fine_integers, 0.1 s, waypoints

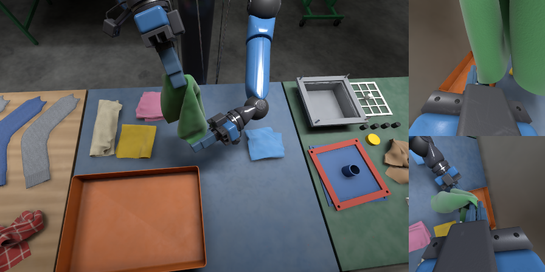R 484 -27 394, 62 37 -69, 74 0 67, 6. L 557 11 198, 54 -84 -11, -73 -40 -56, 6. Base. Camera 738 10 704, -39 5 -92, 0 100 6
48389,-2708,39368,17542,20271,10881,629,55711,1113,19758,15089,-15430,18990,625,0,0,0

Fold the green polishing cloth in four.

48374,-2617,39320,17644,20228,10746,625,55657,1187,19776,15082,-15353,18971,460,18,5,-1
